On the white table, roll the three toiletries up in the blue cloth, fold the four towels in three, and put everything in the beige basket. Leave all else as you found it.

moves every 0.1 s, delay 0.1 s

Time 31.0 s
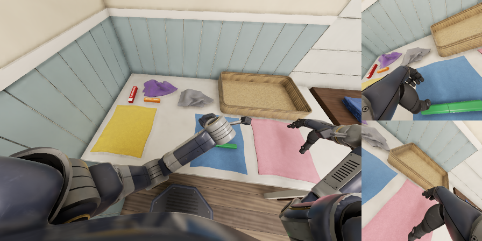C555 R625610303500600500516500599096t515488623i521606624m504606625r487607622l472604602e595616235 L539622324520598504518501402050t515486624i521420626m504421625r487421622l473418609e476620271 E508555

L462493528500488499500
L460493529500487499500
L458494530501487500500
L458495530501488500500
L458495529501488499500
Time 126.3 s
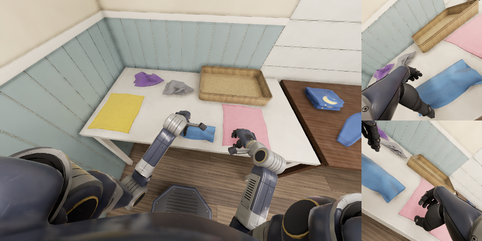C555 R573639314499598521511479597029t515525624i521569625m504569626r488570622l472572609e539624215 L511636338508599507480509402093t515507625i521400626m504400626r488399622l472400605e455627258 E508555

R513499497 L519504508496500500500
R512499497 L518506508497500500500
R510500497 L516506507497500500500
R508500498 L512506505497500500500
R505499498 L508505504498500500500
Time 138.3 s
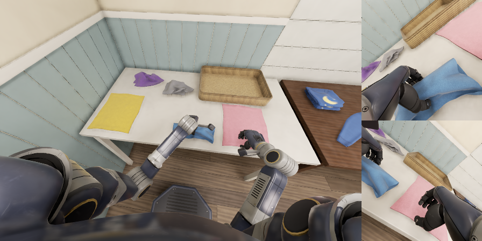C555 R581639313499598521511479597029t515525624i521569625m504569626r488570622l472572609e541625219 L523653342507600499480500402050t515486625i521422626m505421626r488421622l472419609e459626264 E508555

L500500499500500501500t500491499i499505499r500507500l500506500
L500501499t500486498i499507499
Lt501483498i499508499m500505499
Li500508499r500504499
L499502499l500501500
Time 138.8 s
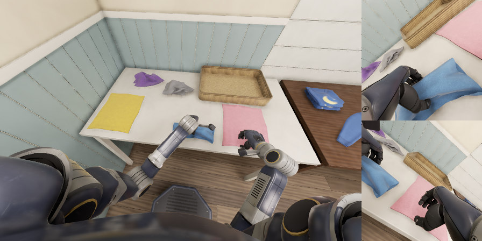C555 R581639313499598521511479597029t515525624i521569625m504569626r488570622l472572609e541625219 L523653342506600498480500402047t516485624i521423626m504422625r487425622l472425609e460625265 E508555

Lm500505499r500503499
Lt500483497i500509499l500501500
Ll500501500
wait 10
L499502498499501500500t500487498i500506499m500503499r501500500l500498500
Lt499496500i500500499m500499500r500496500l500493500
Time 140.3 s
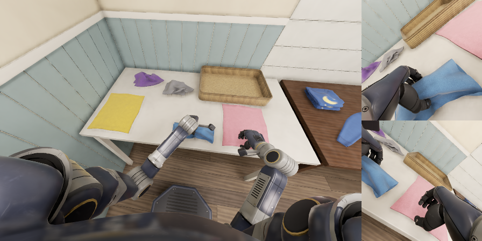C555 R581639313499598521511479597029t515525624i521569625m504569626r488570622l472572609e541625219 L523654342506600499480500402048t516485624i521423626m504422625r487425622l472427609e460626265 E508555

Lt499503500i500496500m500496500r500493500l500490500
Lt499504500i500496500m500496500r500493500l500491500
Lt499504500i500496500
Lt500502500i500498500
hold
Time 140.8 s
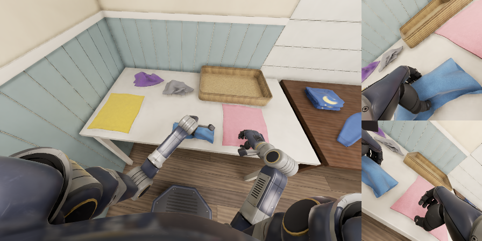C555 R581639313499598521511479597029t515525624i521569625m504569626r488570622l472572609e541625219 L523654342506600498479499402057t515489625i521417625m504418625r488417622l472415609e459626264 E508555

Li500501500
L500500499i500501500
L500502500501499499500
L499503500
L499503499
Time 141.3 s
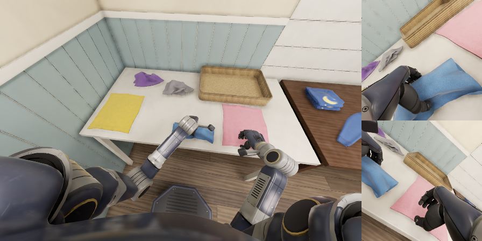C555 R581639313499598521511479597029t515525624i521569625m504569626r488570622l472572609e541625219 L523655342507600498480500402057t515489625i521418625m504418625r488417622l472415609e459626264 E508555

hold
hold
hold
L500500500t500495500i500505500m500505500r500505500l500504500
hold
Lt500495500i500505500m500505500r500505500l500504500
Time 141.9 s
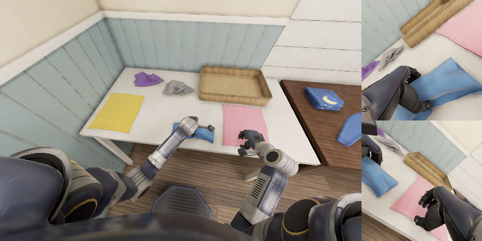C555 R581639313499598521511479597029t515525624i521569625m504569626r488570622l472572609e541625219 L523656342507600499480500402052t515487625i521420625m504421625r488420622l472418609e459626264 E508555

Li500505500m500505500r500505500l500504500
Lt500500499l500504500
Lt500494500i500502500m500501500r500504500l500505500
Lt501487499i500505499m500502499r500503500
Lt501481498i500507499m500503499
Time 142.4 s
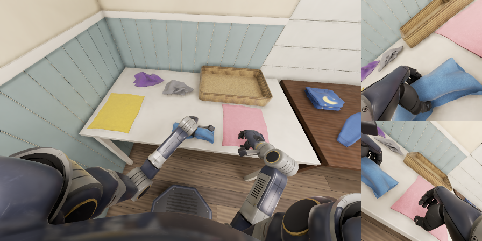C555 R581639313499598521511479597029t515525624i521569625m504569626r488570622l472572609e541625219 L523656342507600499480500402051t515489625i521422625m504423625r488425622l472425609e459626264 E508555

hold
Lm500504499r500503499l500501500
Li500509499
Lt500484498m500505499l500502500
Lr500502499
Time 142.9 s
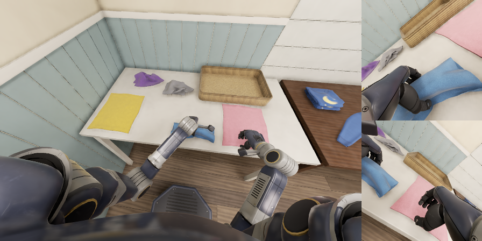C555 R581639313499598521511479597029t515525624i521569625m504569626r488570622l472572609e541625219 L523656342507600499480500402050t516487624i521422625m504423625r487425622l472426609e459626264 E508555

hold
Lr500502500
hold
hold
hold
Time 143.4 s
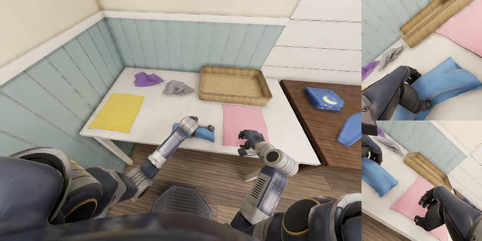C555 R581639313499598521511479597029t515525624i521569625m504569626r488570622l472572609e541625219 L523656342507600498480500402050t516487625i521422625m504423625r487424622l472427609e459626264 E508555

hold
hold
L500495501503500500500
L500489502505500499500
L500485503506500499500
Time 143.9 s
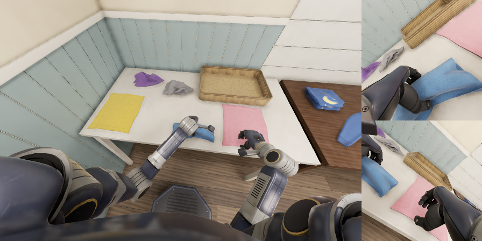C555 R581639313499598521511479597029t515525624i521569625m504569626r488570622l472572609e541625219 L523654343508600502480504402050t516487625i521422625m504423625r487425622l472427609e459626263 E508555

L500484505508500499500
L500487505509500498500
L500490505510500498500
L500493504510500498500t500493499i500506500m500505500r500502500
L501493504511500498500t499510502i500496501m500498501r500499500l500496500
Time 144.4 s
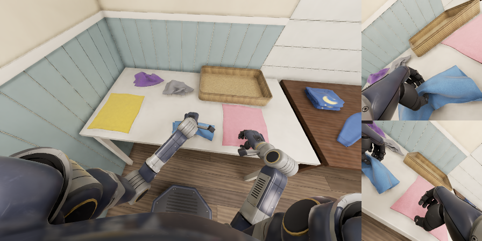C555 R581639313499598521511479597029t515525624i521569625m504569626r488570622l472572609e541625219 L523648346510598517481519404027t516471623i521430624m504428624r487426622l472427609e458626261 E508555

L501494504511500498500t499511502
L500496503
Lt500503500
L500500499
hold
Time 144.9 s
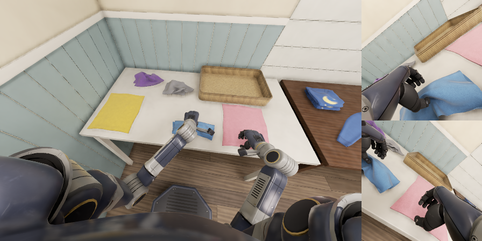C555 R581639313499598521511479597029t515525624i521569625m504569626r488570622l472572609e541625219 L524646349513595528481530407040t515481624i521426625m504426625r487425622l473423609e456627258 E508555

L500499499498500500500
L500498499496500501500
L500498500494500501500
L501499500493500501500
L501499500492500502500
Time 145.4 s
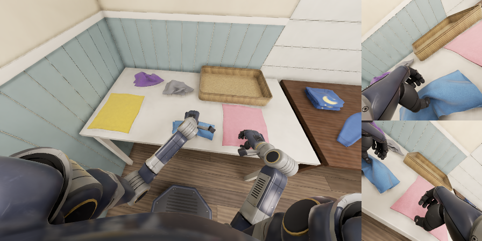C555 R581639313499598521511479597029t515525624i521569625m504569626r488570622l472572609e541625219 L524645348512597522481524405040t515481624i521426625m504426625r487425622l473423609e457627261 E508555

L500498500492500502500
L500498499492500501500
L500498499492500501500
L499498498492500501500
L499498496493500501500
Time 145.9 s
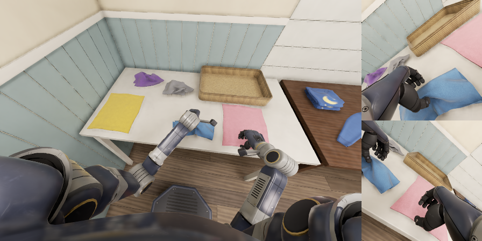C555 R581639313499598521511479597029t515525624i521569625m504569626r488570622l472572609e541625219 L525645348509599506480508402040t515481624i521426625m504426625r487425622l473423609e461625267 E508555

L499498492494500501500
L498498488494501502500
L497498485495501501500
L497498483495500501500
L497499482494500501500
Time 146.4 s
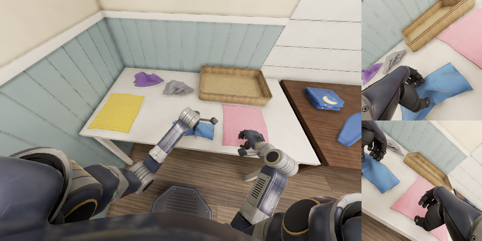C555 R581639313499598521511479597029t515525624i521569625m504569626r488570622l472572609e541625219 L523644341506600494480495402040t515481624i521426625m504426625r487425622l473423609e462624269 E508555

L498499483495500501500
L497500485496500501500
L497502485497500501500
L497504486498500500500
L498505487498500500500
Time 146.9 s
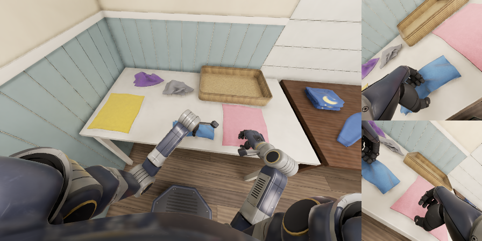C555 R581639313499598521511479597029t515525624i521569625m504569626r488570622l472572609e541625219 L522645332505599487480488403040t515481624i521426625m504426625r487425622l473423609e461625266 E508555

L498507488
L498509489
L498510490
L498511491
L498511490
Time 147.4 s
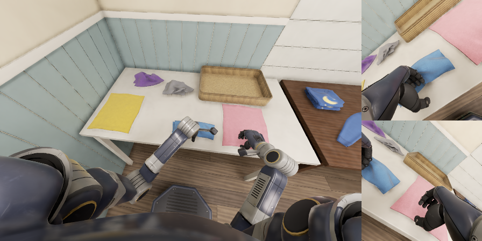C555 R581639313499598521511479597029t515525624i521569625m504569626r488570622l472572609e541625219 L521650327504599486480487403040t515481624i521426625m504426625r487425622l473423609e459626262 E508555

L498510489
L498509488
L498507487
L497500487501500500500
L497494486503500500500
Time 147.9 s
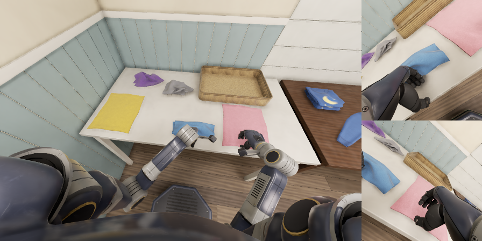C555 R581639313499598521511479597029t515525624i521569625m504569626r488570622l472572609e541625219 L520655321505599486480487403040t515481624i521426625m504426625r487425622l473423609e455627256 E508555

L498491488505500499500
L498489491505500499500
L498489495503500499500
L497490498503500499500
L496490500503500500500
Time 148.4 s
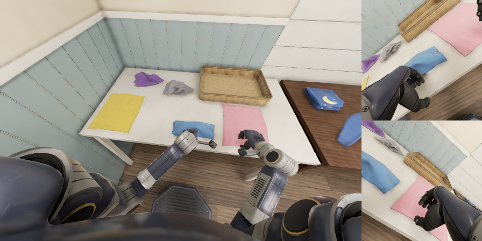C555 R581639313499598521511479597029t515525624i521569625m504569626r488570622l472572609e541625219 L519649317506600494480495402040t515481624i521426625m504426625r487425622l473423609e452628251 E508555

L495490500502500500500
L493491500502500500500
L491491501503500500500
L489491501503500499500
L488491502503500499500
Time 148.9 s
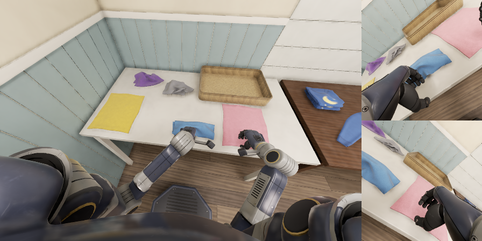C555 R581639313499598521511479597029t515525624i521569625m504569626r488570622l472572609e541625219 L515644318507600499480500402040t515481624i521426625m504426625r487425622l473423609e450628249 E508555

L487492503503500500500
L486492504503500500500
L485491504503500499500
L484491504503500499500
L484492505
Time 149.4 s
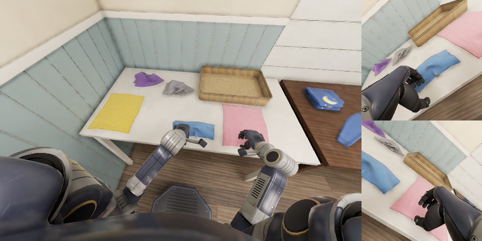C555 R581639313499598521511479597029t515525624i521569625m504569626r488570622l472572609e541625219 L507639320508600505480506402040t515481624i521426625m504426625r487425622l473423609e448628245 E508555

L485494505502500500500
L488495505502500500500
L491496504
L495498501501500500500
hold
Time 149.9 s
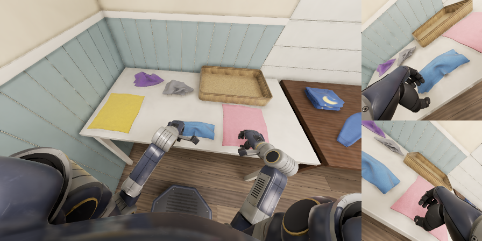C555 R581639313499598521511479597029t515525624i521569625m504569626r488570622l472572609e541625219 L502637323508599507480508402040t515481624i521426625m504426625r487425622l473423609e447628243 E508555

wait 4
L501500499
hold
hold
hold
R488499502499500500500t500499500i500501500m500501500r500501500l500501500 L495500502t500498500i500501500r500504500l500504500
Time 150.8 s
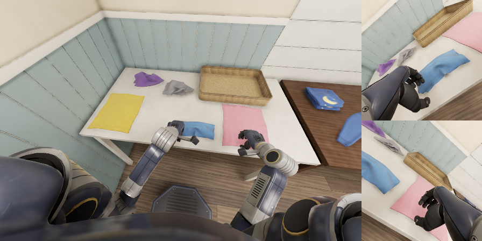C555 R581639313499598521511479597029t515525624i521569625m504569626r488570622l472572609e541625219 L502637323508599507480509402040t515481624i521426625m504426625r487425622l473423609e447628243 E508555

R475499505497500500500 L491500504499500500500t500494499i500503499m500502499
R464499508496499500500i500501500 L487501506499500501500t500497500i500503500m500503500l500502500
R458499510495499501500 L485501508t500497500m500501500l500501500
R456499511495500501500 L485502508499500501500t500493499i500504500m500502500
R456499511495500500500 L484502508499500501500t500499500i500501500m500501500
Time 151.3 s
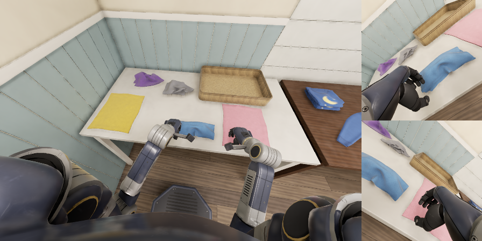C555 R567639316498599515511485598031t514524624i521570625m504570626r488571622l472572609e544626217 L497638326507600506480508402034t515477624i521429625m504428625r487429622l473427609e448628242 E508555

R459499509495499500500 L486501508499500501500t500494499i500503499m500503499
R464499508496499501500 L488501507499500501500t500504501i500499500m500501500
R472499506497500501500 L490500505500500501500
R480500504497500500500 L492500503500500501500t500504501
R490499501
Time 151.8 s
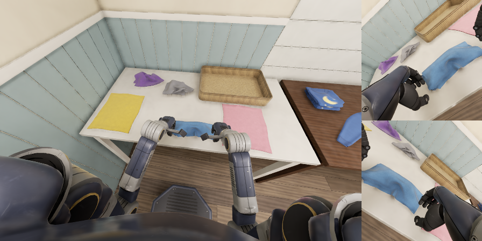C555 R546639322497600507510494599031t514524624i521570625m504570626r488571622l472572609e554628225 L489639330505600504480505402030t515475624i521431625m504430625r487429622l473427609e449628243 E508555

R497499500
hold
R500500499
hold
hold
B500497500
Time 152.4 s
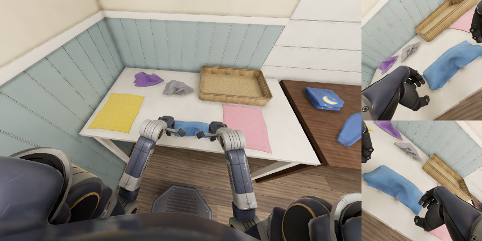C555 R543639322498600505510495599031t514524624i521570625m504570626r488571622l472572609e556628227 L489639331505600504480505402032t515477625i521430625m504430625r487429622l473427609e449628243 E508555

B500490499
B500479499
L503499499 B500468498
B500458497
B500450497
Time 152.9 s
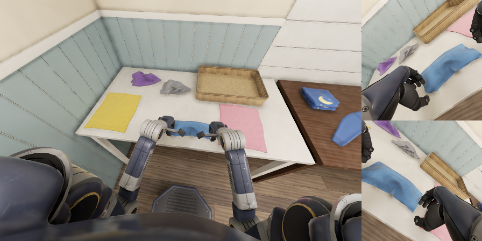C555 R544639322498600505510495599031t514524624i521570625m504570626r488571622l472572609e557628227 L489639331506600504480505402032t515477625i521430625m504430625r487429622l473427609e451628243 E508555

B500444497
B500440496
B500437496
B500436496
B500438497
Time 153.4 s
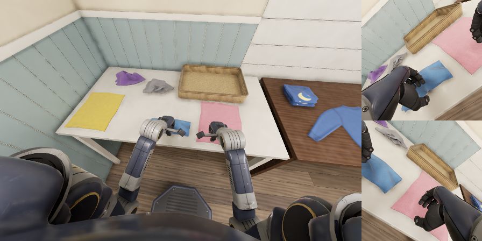C555 R544639322498600505510495599031t514524624i521570625m504570626r488571622l472572609e556628227 L489639331505600504480505402032t515477625i521430625m504430625r487429622l473427609e449628243 E508555

B500441497
B500447497
B500454497
B500462497
B500471498
